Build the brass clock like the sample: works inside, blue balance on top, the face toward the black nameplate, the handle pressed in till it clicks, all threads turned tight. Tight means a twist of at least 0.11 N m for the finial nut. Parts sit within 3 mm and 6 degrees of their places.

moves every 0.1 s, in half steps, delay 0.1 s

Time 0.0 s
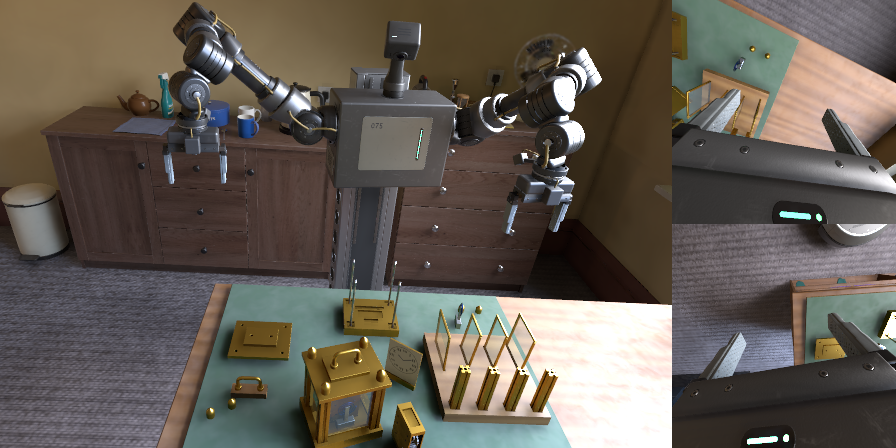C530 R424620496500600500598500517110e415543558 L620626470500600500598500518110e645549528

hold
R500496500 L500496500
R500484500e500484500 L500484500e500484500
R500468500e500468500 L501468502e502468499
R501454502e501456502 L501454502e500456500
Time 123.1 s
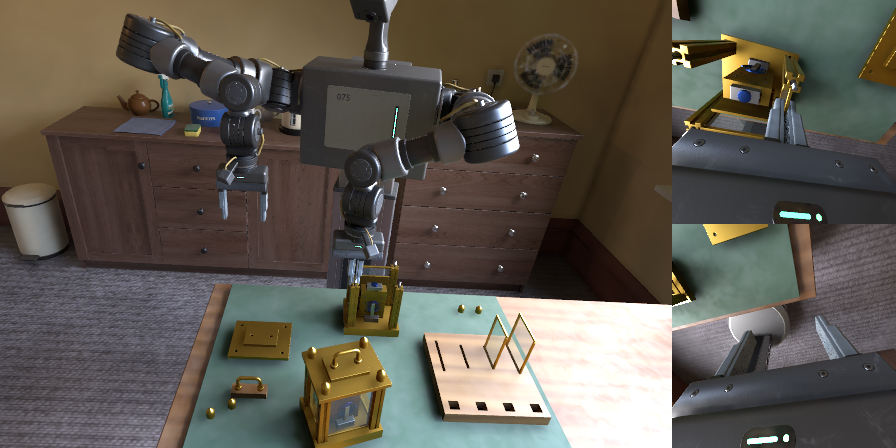C530 R454636483500600500400500500081e401545503 L521662459499600500400499498004e574563448

hold
hold
hold
hold
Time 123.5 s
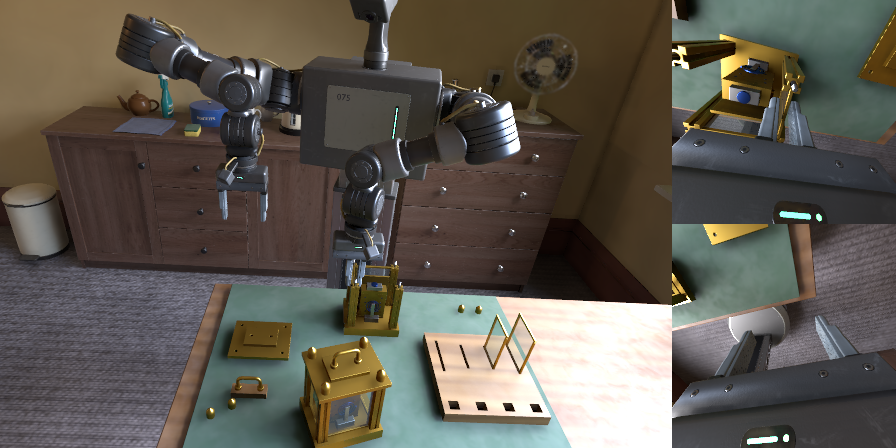C530 R454636483500600500400500500081e401545503 L521662459499600500400499498014e574563448

L501476502
L504452499
L520434490
L543430484499500498517
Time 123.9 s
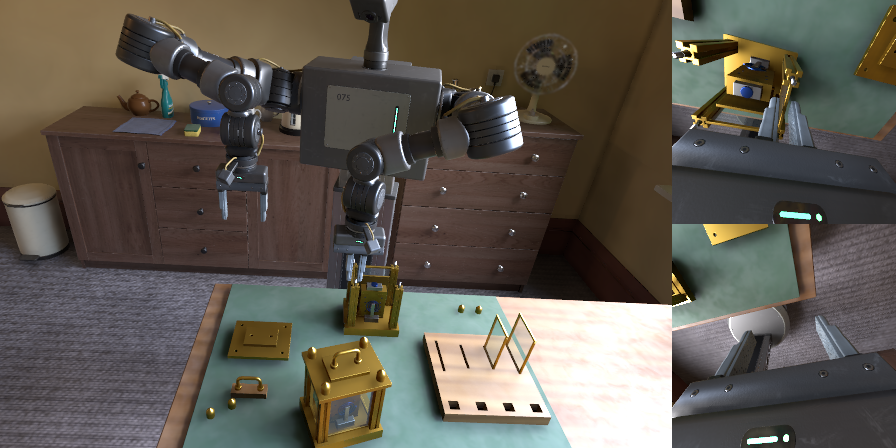C530 R454636483500600500400500500081e401545503 L521657459499600500400499498014e575559449

L573446473
L597472462
L607494456e606490503
L609506455e603496508
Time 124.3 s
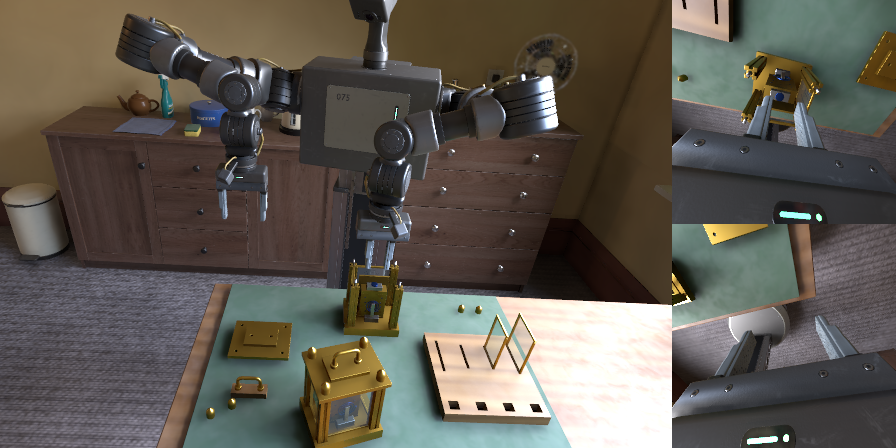C530 R453636483500600500400500500081e401545503 L536646454499600499400499499031e591551449

L607510456
L606512458
L606512458
L605514456
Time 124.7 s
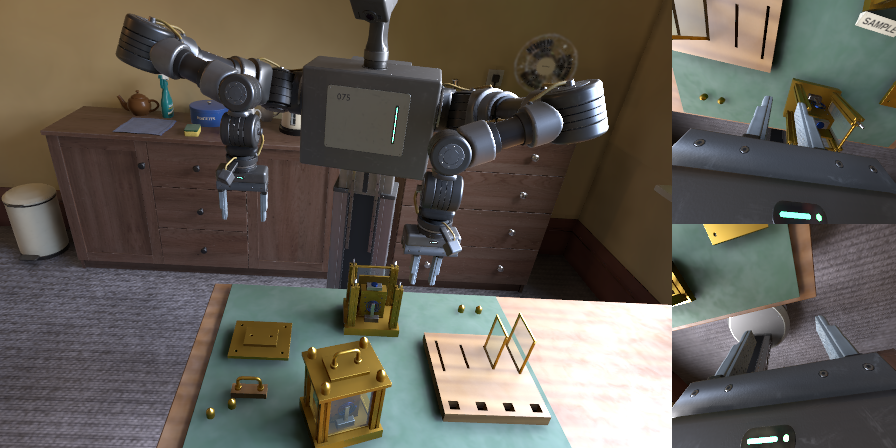C530 R454636483500600500400500500081e401545503 L559648444499600500400499499031e615552452

L607514456e579508528
L605514456
L600514458
L589520464501500497500
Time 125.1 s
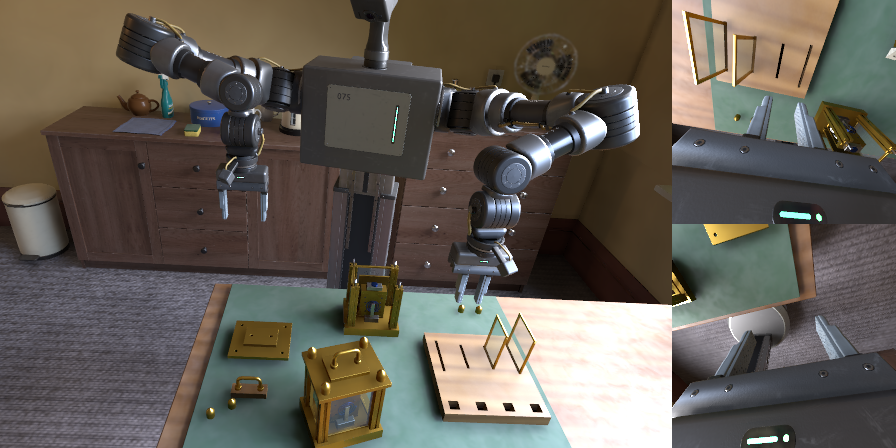C530 R454636483500600500400500499081e401545503 L583651434499600500400499499031e633555458

L562526477
L532528488
L513520495
hold
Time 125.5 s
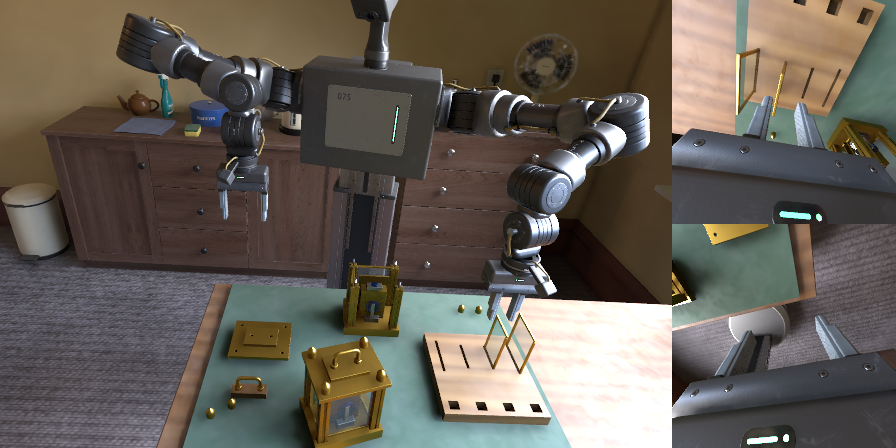C530 R454636483500600500400500500081e401545503 L597656428500600501400500499031e640559461

hold
hold
hold
hold
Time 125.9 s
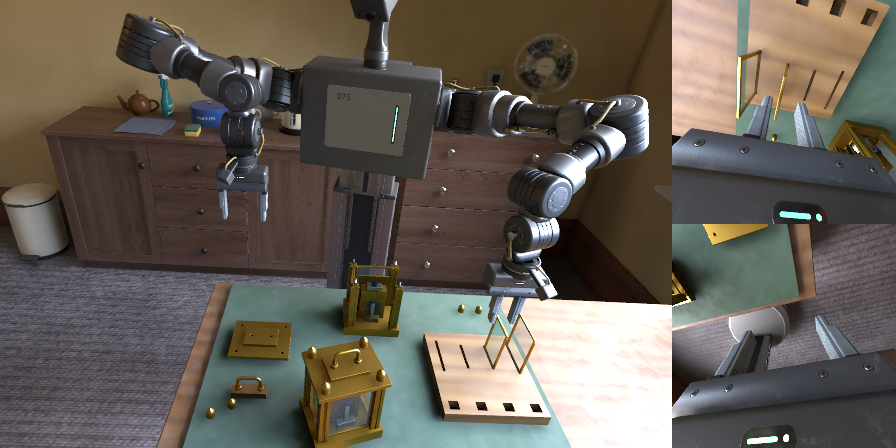C530 R454636483500600500400500500081e401545503 L598657428500600500400500499031e641560461

L499518498
L498536501
L498542501
L500536500498500501469
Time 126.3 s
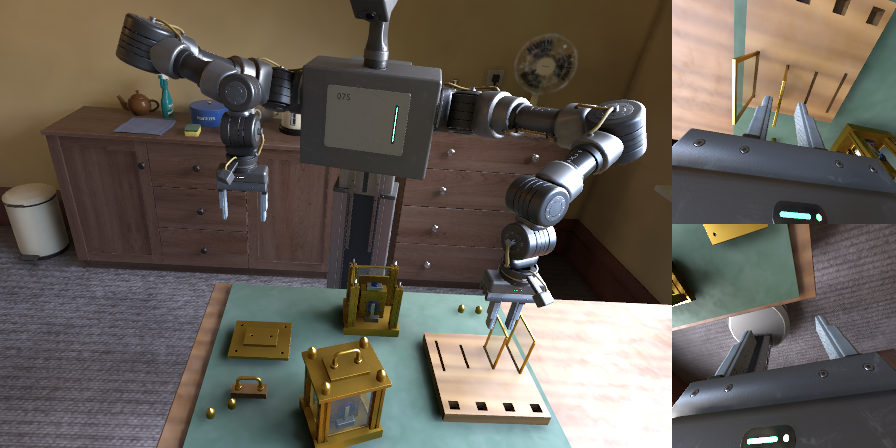C530 R454636483500600500400500499081e401545503 L597662428500600500400500499031e640562460

L500522500
hold
hold
hold
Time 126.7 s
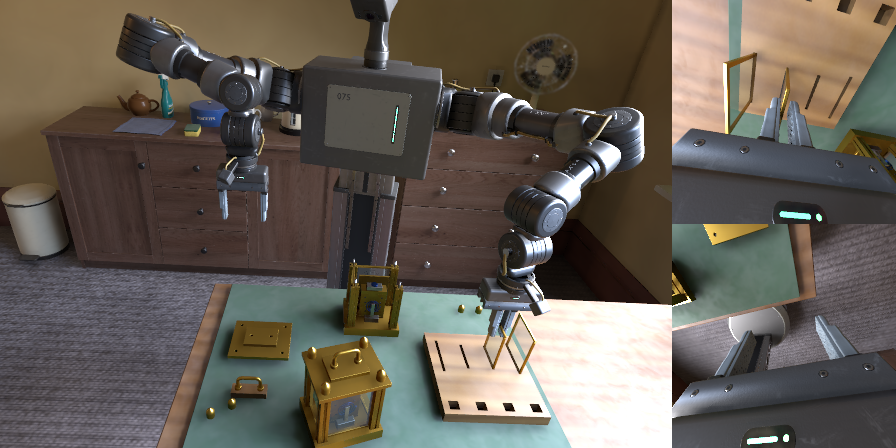C530 R454636483500600500400500499081e401545503 L597666428500600500400500499005e640565459

hold
hold
hold
L501480502
L497458503
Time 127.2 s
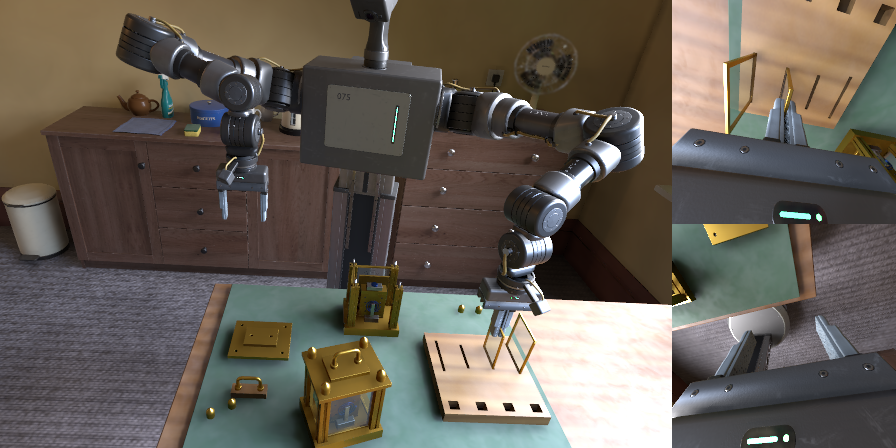C530 R454636483500600500400500500081e401545503 L597666428500600500400500499003e640565459

L479442512
L459434526
L437432538
L423434546
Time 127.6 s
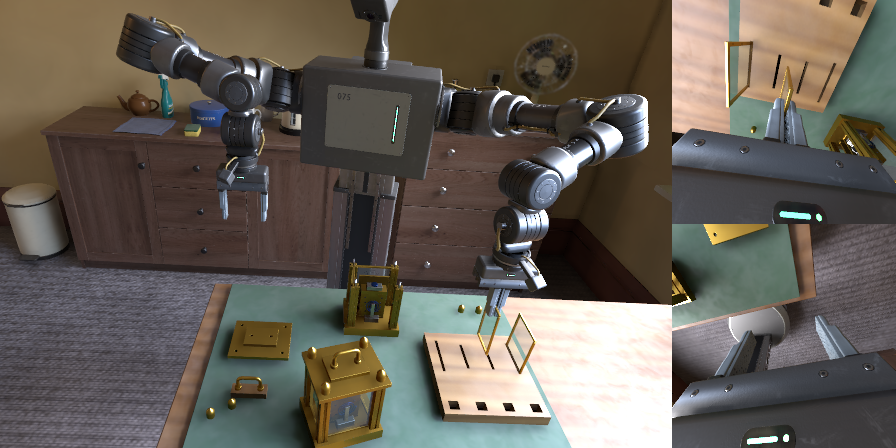C530 R454636483500600500400500500081e401545503 L589651433500600499400500499003e638557460

L418436550
L416436551e445450491
L416438551e441448492
L418440550e438450493
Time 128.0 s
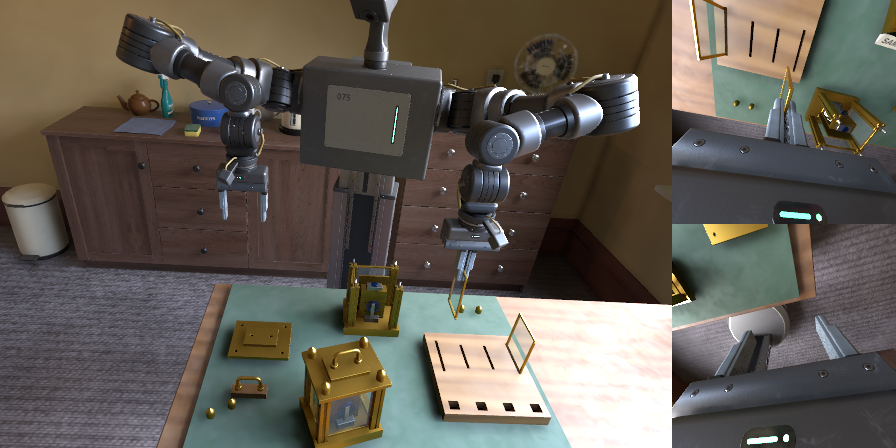C530 R454636483500600500400500500081e401545503 L573639442500600499400500499003e630549458

L415440553e432450496
L415448553e428456497
L416470551e423470495
L423494546
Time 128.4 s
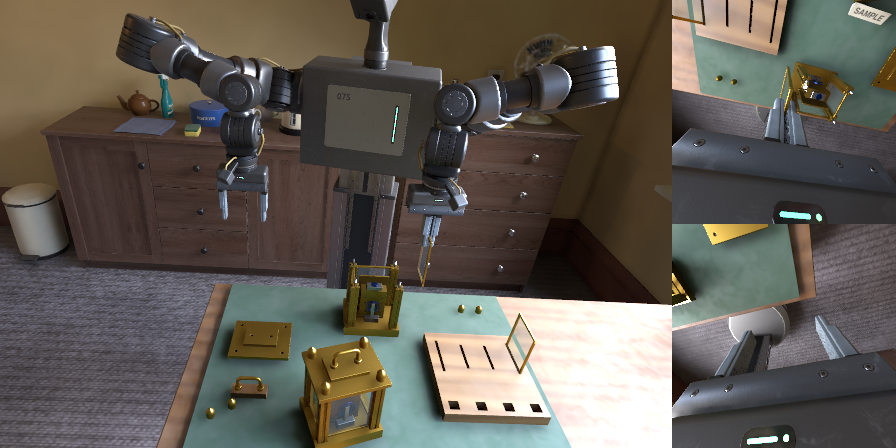C530 R454636483500600500400500499081e401545503 L555627454500600499400500498003e615538457

L450518532
L479532512
L497524503
hold
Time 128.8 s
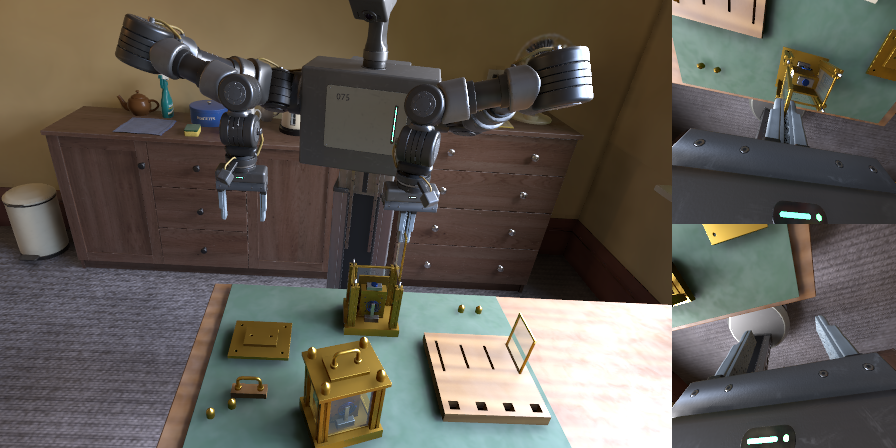C530 R453636483500600500400500500081e401545503 L546631459500600500400500498003e603540454

hold
L500498500
hold
L499502498
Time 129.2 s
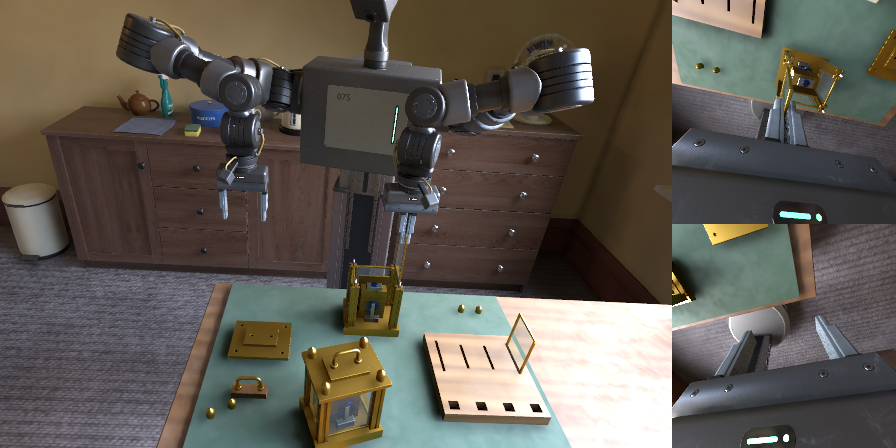C530 R454636483500600500400500499081e401545503 L546631460500600500400500499003e603540454

L500504500501500502500
L500506500
L500508500
L500508500
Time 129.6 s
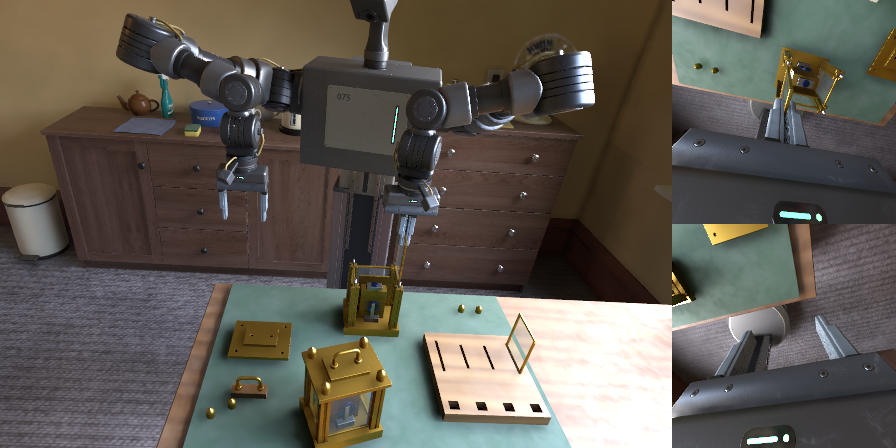C530 R454636483500600500400500499081e401545503 L546633459499600500400499499003e603540454

L500508500
L501508502
L501508502
hold
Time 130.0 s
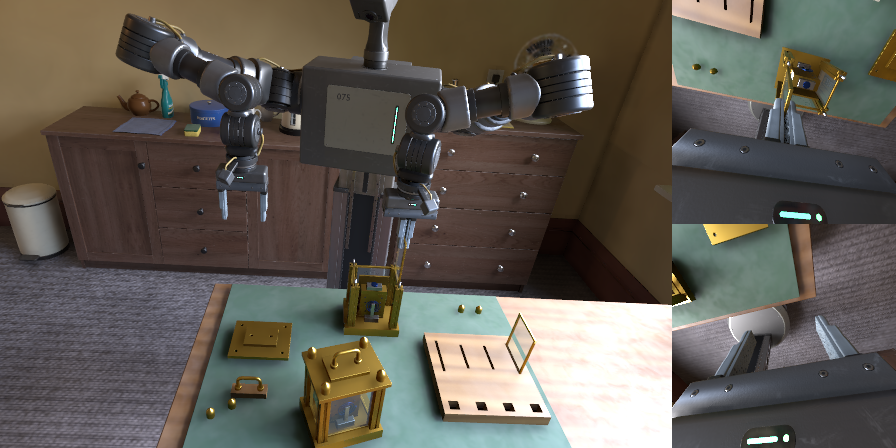C530 R454636483500600500400500500081e401545503 L546635459499600500400499499003e603542453

hold
hold
L500518500
L500538500
L500554500
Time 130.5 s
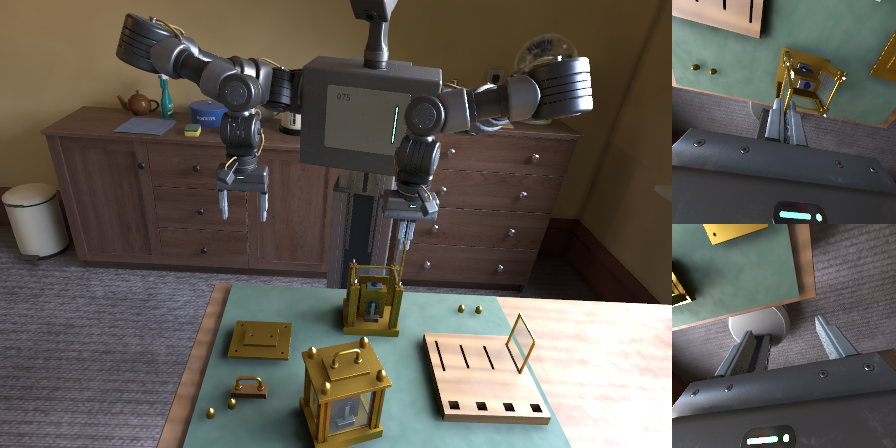C530 R454636483500600500400500500081e401545503 L546638460499600500400499499003e602546452

L500564500e485544484
L500570500e485548484
L500568500
L501558502
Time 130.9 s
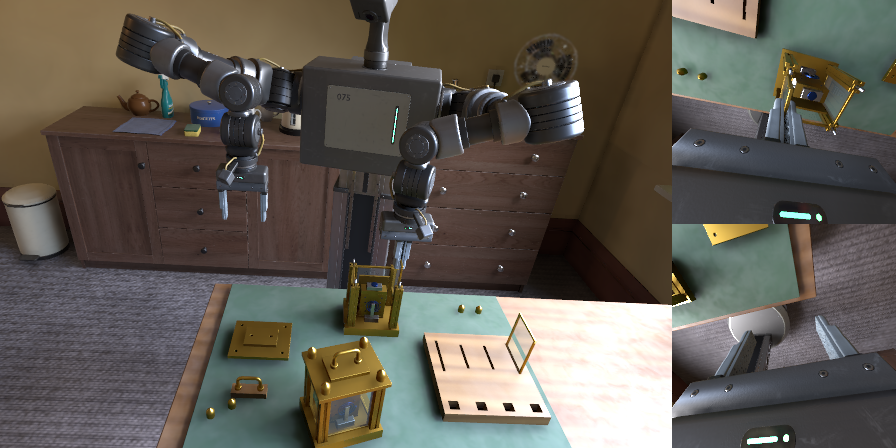C530 R454636483500600500400500500081e401545503 L546650459499600500400499498003e600554449

L500548500
L500534500
L501520502
L500508500
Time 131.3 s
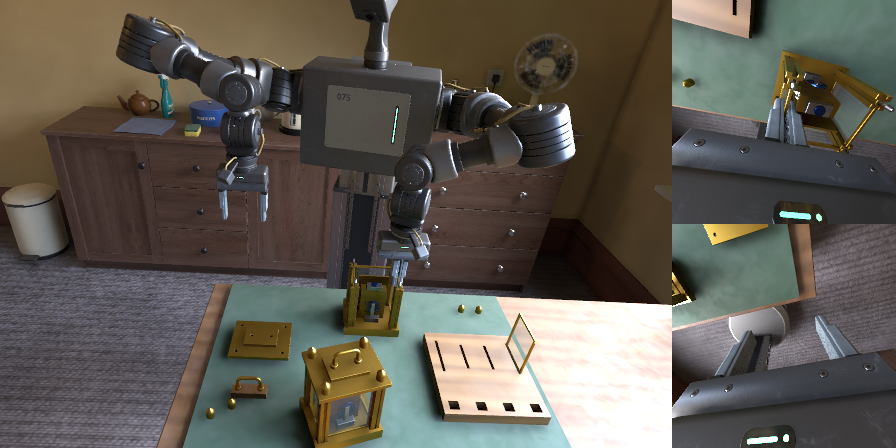C530 R454636483500600500400500499081e401545503 L546661459499600500400499499003e598563447

hold
hold
hold
L500502500500500500511
hold
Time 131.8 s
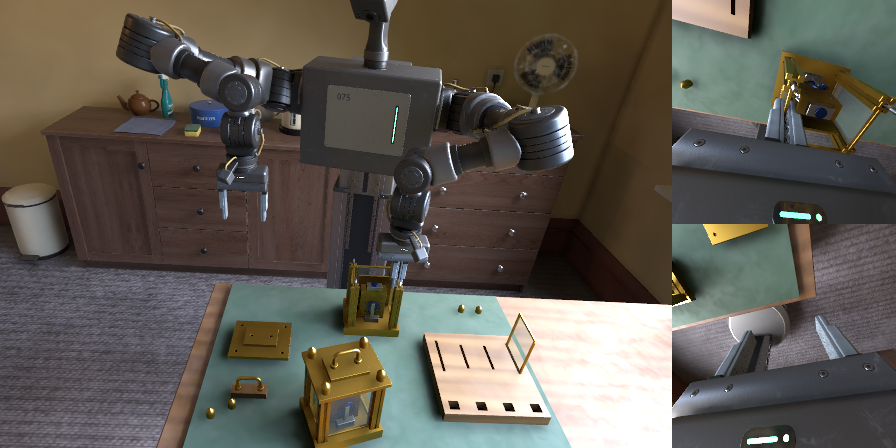C530 R454636483500600500400500500081e401545503 L546662459499600500400499499003e598563447

hold
hold
hold
hold
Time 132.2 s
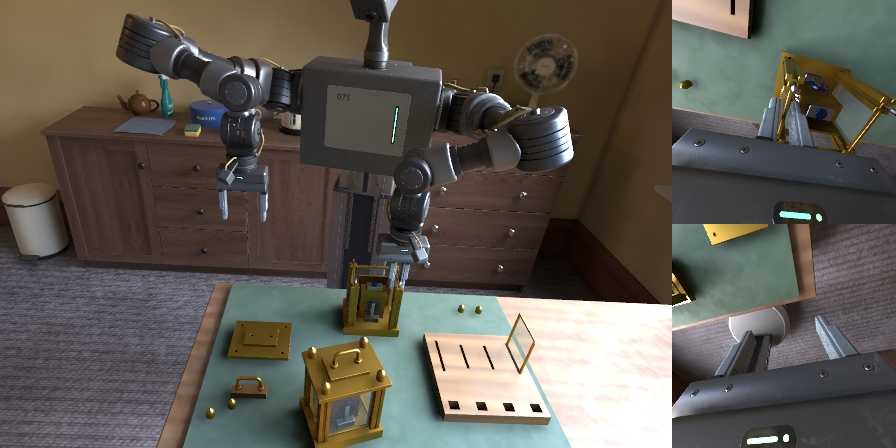C530 R454636483500600500400500500081e401545503 L546663459499600500400499499014e598564446

L501476502
L504450499
L522432490
L546428481500500500517e558440523
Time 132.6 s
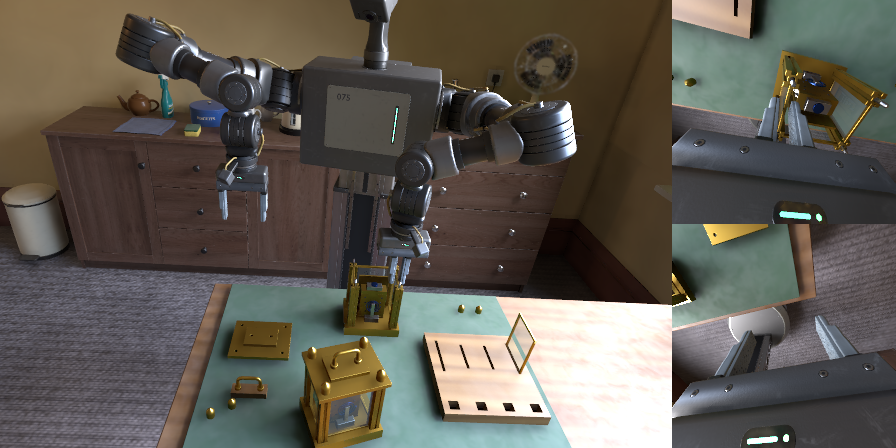C530 R454636483500600500400500500081e401545503 L546657459499600500400499499014e599560447

L575448466
L596476455502500499500
L607498449
L608508447
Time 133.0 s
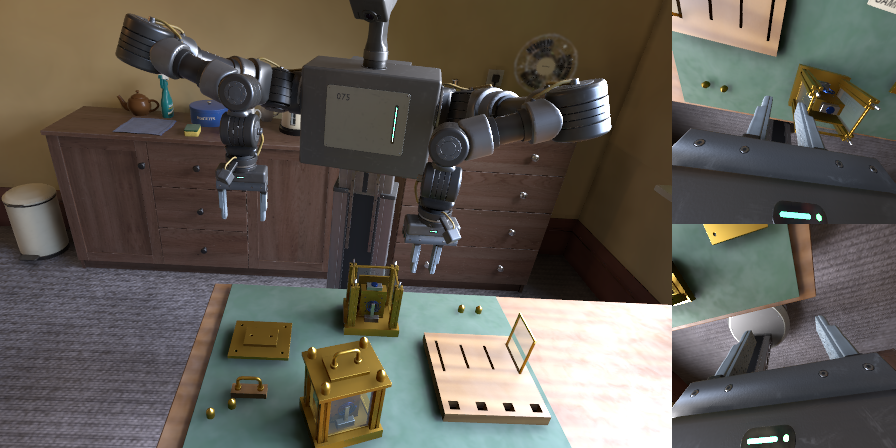C530 R453636483500600500400500500081e401545503 L561646452499600500400499499031e617551453

L605512450e588510535
L605514450
L605514450
L605516450
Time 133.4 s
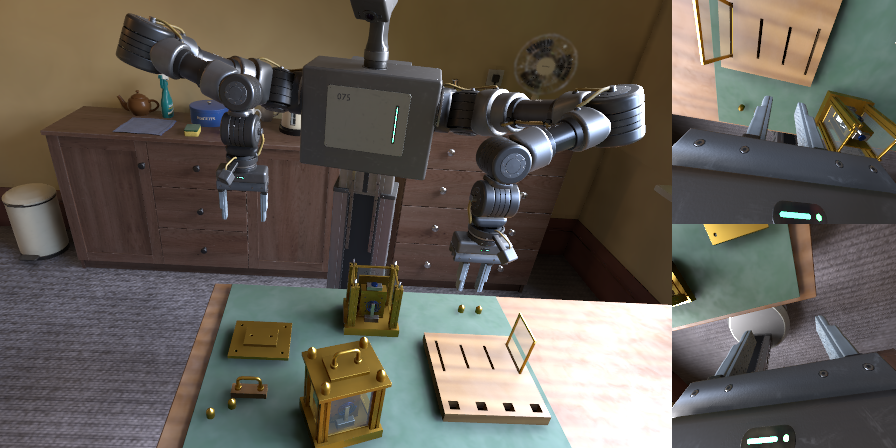C530 R454636483500600500400500499081e401545503 L585649441499600501400499499031e637555460

L601520451
L593524457
L562528472e519514512
L533530486
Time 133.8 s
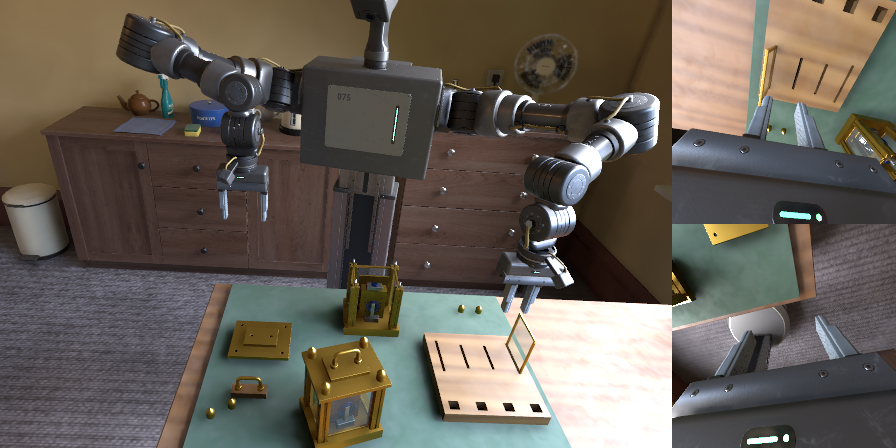C530 R454636483500600500400500500081e401545503 L607653430499600501400499499031e649560467

L512518491
L503506497499500498500
hold
hold
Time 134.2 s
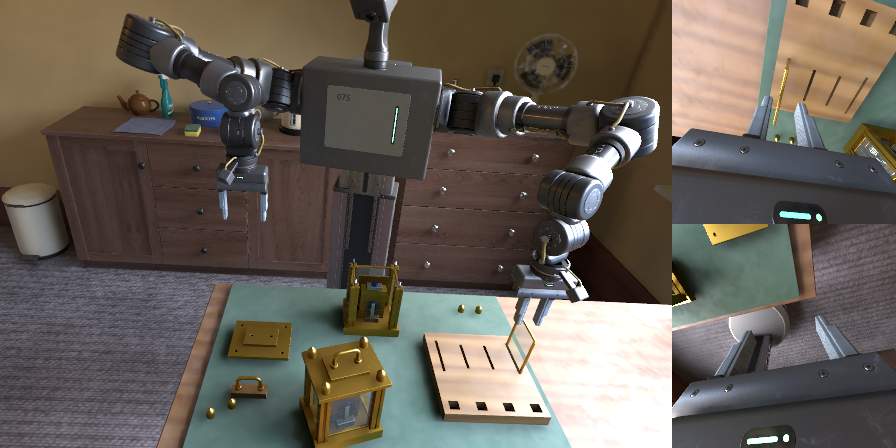C530 R454636483500600500400500500081e401545503 L611657428500600500400500499031e650561467

L498518501
L498536501
L499542503e505538496
L501536502500498500469
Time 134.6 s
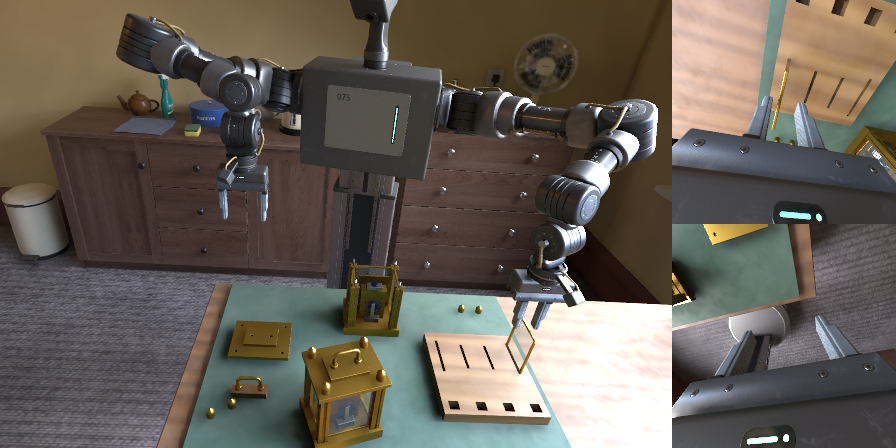C530 R454636483500600500400500500081e401545503 L611662428500600500400500499031e650566466

L501522502
hold
hold
hold
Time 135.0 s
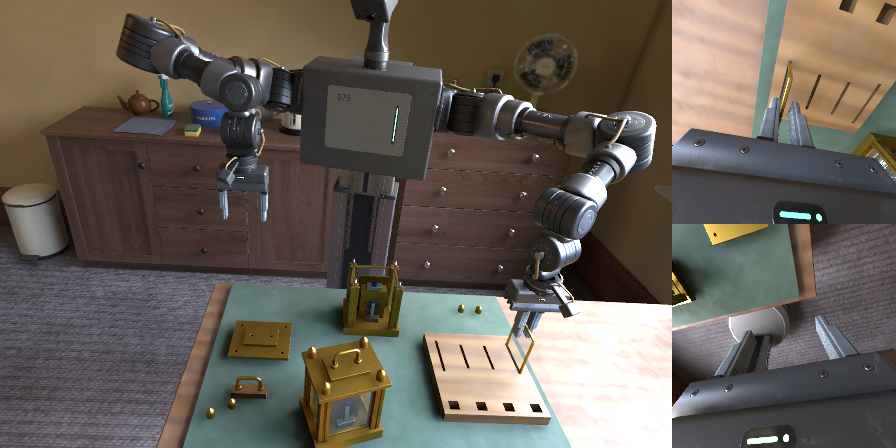C530 R454636483500600500400500499081e401545503 L611666428500600500400500498004e650568466

hold
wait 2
L500498500
hold
hold
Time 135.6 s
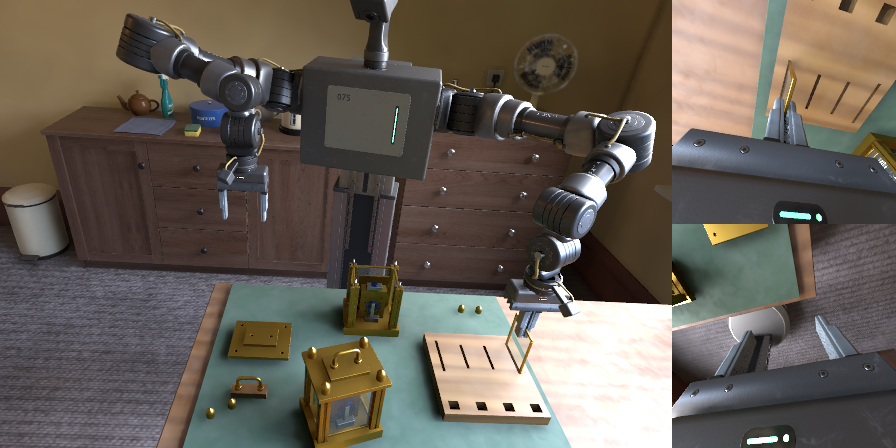C530 R454636483500600500400500500081e401545503 L611666428500600500400500498003e650568466

L500498500
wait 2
L498478501
L496456501
L486436503500492500500
L469426509500480500500
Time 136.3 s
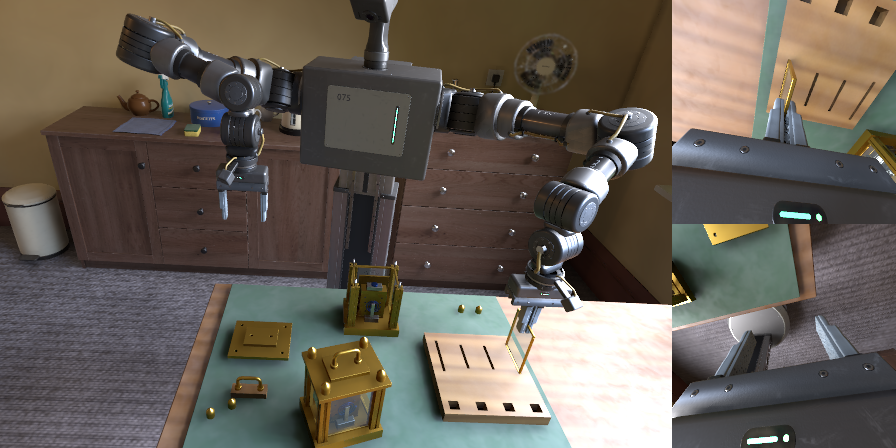C530 R454636483500600500400500499081e401545503 L611662428500600500400500498003e650566466

L446422516500466500500
L424424520500456500500e463444486
L410432523500450500500e445436480
L403440526502446499500e438442478
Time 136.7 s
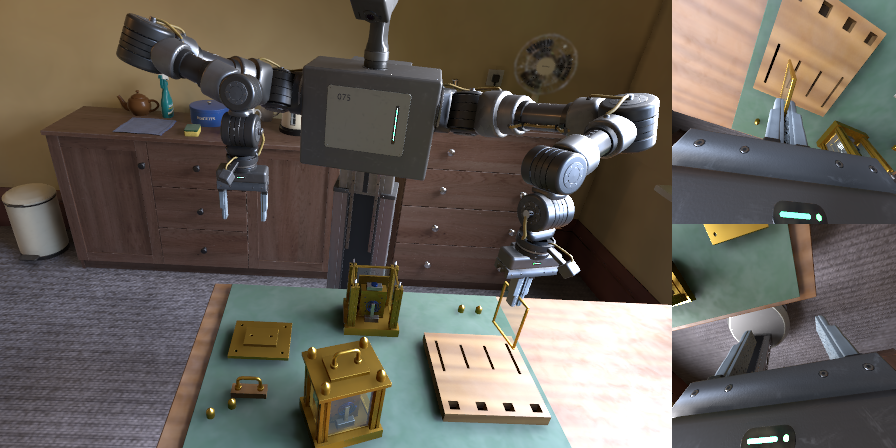C530 R454636483500600500400500499081e401545503 L598643432500600499405500470003e643553464

L402446528502444499500e430444479
L399448527500444500500e427446481
L397450528501442502500e425458481
L397454528501440502500e420454487
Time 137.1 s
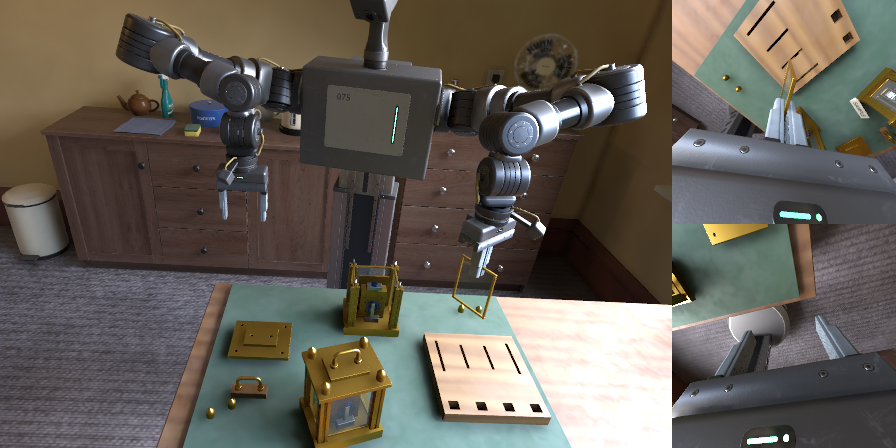C530 R454636483500600500400500500081e401545503 L579633437501600500422500437003e631544461

L397456528501440502500e414450494
L395460528500440500500e412460494
L392470530500440500500e408478489
L395484528501440502500e410492487
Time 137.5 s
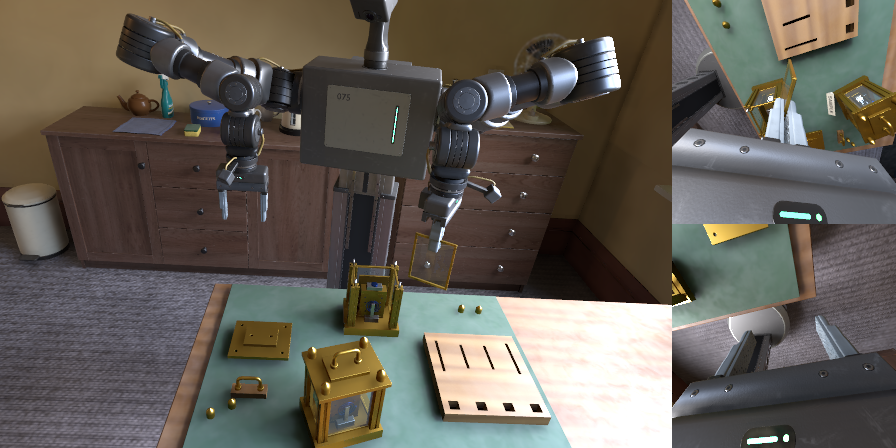C530 R454636483500600500400500500081e401545503 L556623443500600500457500410003e612534459

L411514525501448502500e421512483
L428538518501456502500e431528481
L459548511500472500500
L486542503500488500500
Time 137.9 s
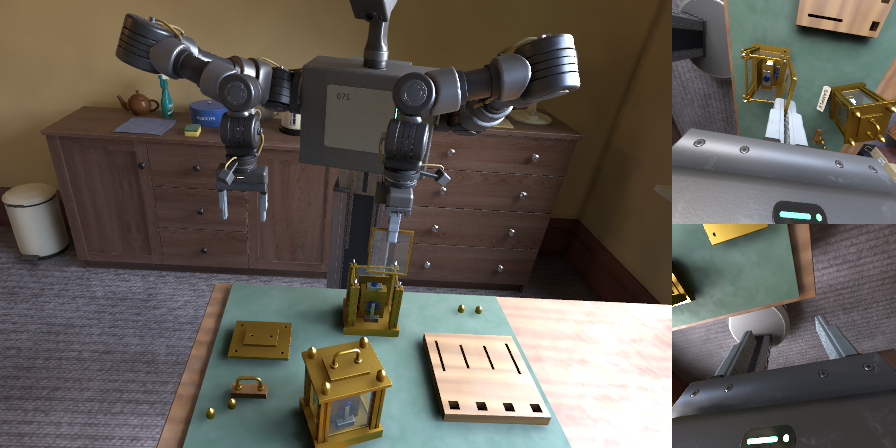C530 R453636483500600500400500500081e401545503 L535625449500600500496500400003e594536455

L498524501
L503506501
hold
hold
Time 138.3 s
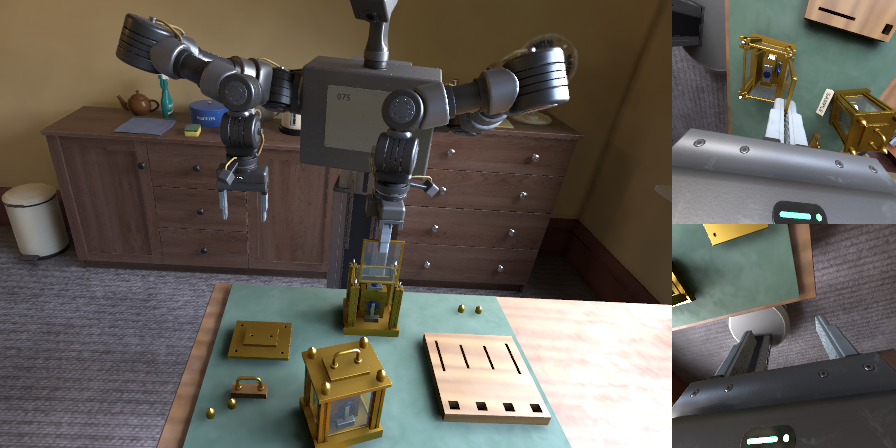C530 R454636483500600500400500499081e401545503 L534631449500600500501500400003e591540453

L498502501498500501500
L500506500
L500508500
L500508500
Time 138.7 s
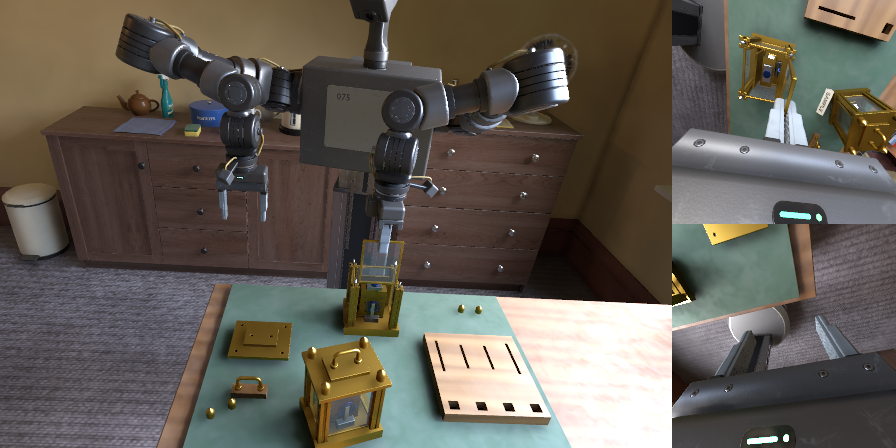C530 R454636483500600500400500500081e401545503 L533632450500600499501499400003e591540453

L500508500
L501508502
L501508502
L500506500
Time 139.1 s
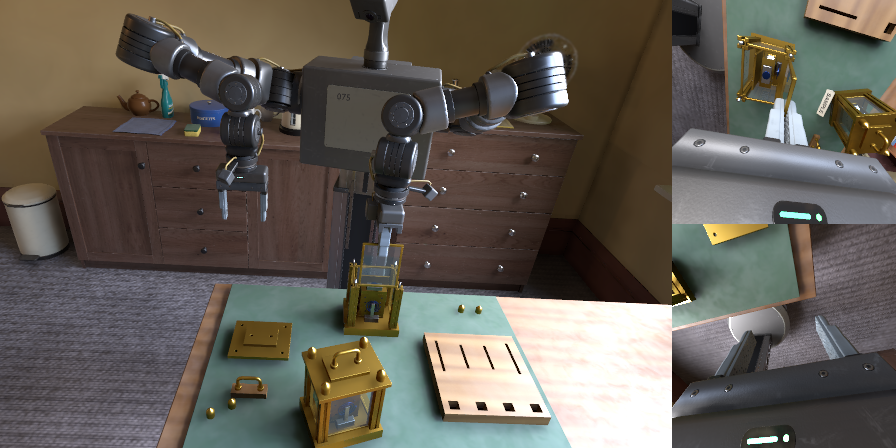C530 R454636483500600500400500500081e401545503 L533634450500600500501500400003e591542453

hold
L500500500
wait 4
L502500499
hold
